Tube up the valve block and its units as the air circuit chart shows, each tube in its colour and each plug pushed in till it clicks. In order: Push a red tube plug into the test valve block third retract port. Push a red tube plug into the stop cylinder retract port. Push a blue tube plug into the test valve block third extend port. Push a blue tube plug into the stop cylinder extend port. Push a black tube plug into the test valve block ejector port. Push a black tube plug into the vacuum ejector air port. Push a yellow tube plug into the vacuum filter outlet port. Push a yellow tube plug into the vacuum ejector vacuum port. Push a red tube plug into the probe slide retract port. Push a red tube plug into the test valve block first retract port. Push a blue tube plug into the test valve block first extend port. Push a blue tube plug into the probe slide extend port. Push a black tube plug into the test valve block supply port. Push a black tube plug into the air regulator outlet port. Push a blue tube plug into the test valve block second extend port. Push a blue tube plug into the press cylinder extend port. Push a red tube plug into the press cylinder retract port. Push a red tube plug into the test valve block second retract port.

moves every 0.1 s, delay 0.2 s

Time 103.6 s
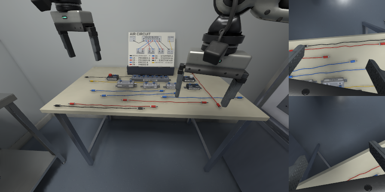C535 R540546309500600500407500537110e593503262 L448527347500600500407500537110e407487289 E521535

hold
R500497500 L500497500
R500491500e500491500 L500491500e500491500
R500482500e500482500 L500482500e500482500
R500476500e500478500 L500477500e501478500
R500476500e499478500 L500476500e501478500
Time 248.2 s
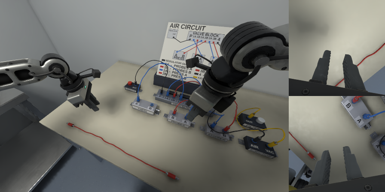C545 R536574293499600502574499568024e607511280 L445594323515599503512501401024e383532274 E500545

R479524469487487485500 L468509490500518526500
R479528469488486484500 L466510490502519526500
R479532469489487485500 L466510490504518525500
R481535472491489486500e436522521 L469510491504515521500
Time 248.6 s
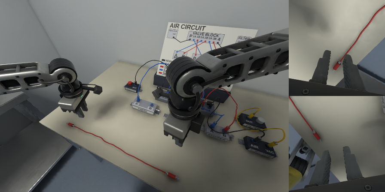C545 R527585279524596484558499582024e582514298 L430599319477597505483501401024e384531276 E500545

R484536477493491489500 L474509493504512516500
R488531484496493493500 L481508494503508511500
R493522490498496496500 L488505496502504506500
R497511495499498498500 L495502498501502503500
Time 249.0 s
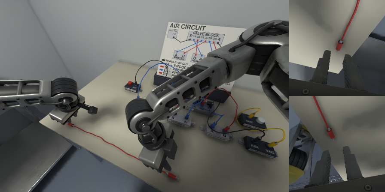C545 R520600269543588479545500589024e558524305 L418602315455588517465500406024e382532273 E500545

hold
hold
R500500501
R500501500500500500500 L499501501500500501500
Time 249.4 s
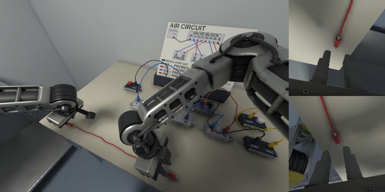C545 R519603268545587479543500590024e555527305 L417603315453586519463500407024e382533273 E500545

R504505498498499495500 L495506502502500505500e504500506
R509510496495498491500 L491511504504500509500
R512514495494498488500 L488515505505500512500
R513516495494498487500 L488518505505500514500
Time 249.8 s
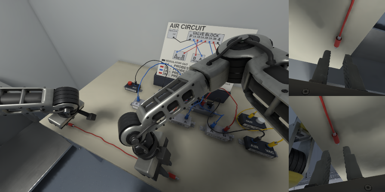C545 R521606267551582476542500591024e553529305 L415606316447582521463500407024e383534275 E500545

R509518496496498490500 L492519503504501510500
R504519498498499494500 L496518501502501506500
R502516500499500497500 L499515500501500503500
R501512500499500499500 L500512500
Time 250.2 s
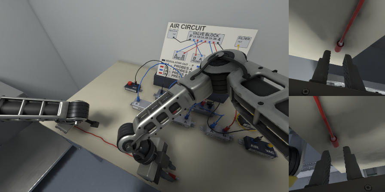C545 R524614265564572472540500592024e547537304 L411614317436572526462500407024e388539280 E500545

R500506500
L500502500500500500500
hold
R500500500500500500476 L500500500500500500476
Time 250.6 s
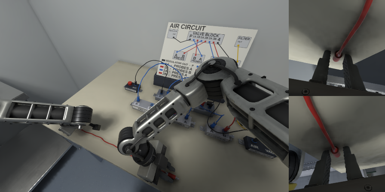C545 R525617265564571472540500592024e546540304 L411617317435571526463500407024e389541281 E500545

hold
hold
hold
hold
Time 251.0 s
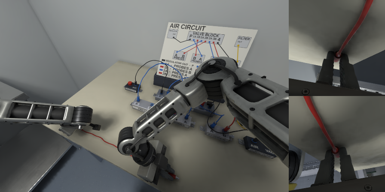C545 R525617265564571472540500592012e546540304 L411617318435571526463500407012e389541281 E500545

hold
R497486501501500502500 L503492499499500498500
R494469503502500505500 L507483497498500495500
R492456506503501508500 L511475496497499492500
R493450509504503510500 L514472496496498490500
R501456519508508515500 L523475499495493485500
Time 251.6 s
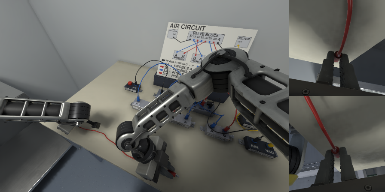C545 R523608266560575473540501592012e548535304 L413612317439575525463500407012e388539280 E500545

R511466530510513519500 L532481502494488481500
R518476537512517521500 L537485505494486478500
R520482540514518521500 L538488506495485477500e503493505
R521484540516518519500 L538490507497484477500
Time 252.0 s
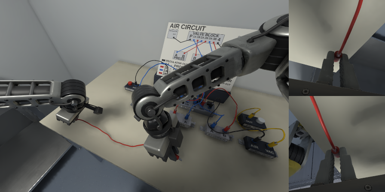C545 R526589279531593479556500583012e577516300 L426601317461591509478500402012e386533279 E500545

R522483541517518518500 L538489508499484477500
R523483543518518517500 L538489508500485477500
R524483543519519516500e547503456 L539489509501485477500
R525484544520519514500 L542489511502484477500
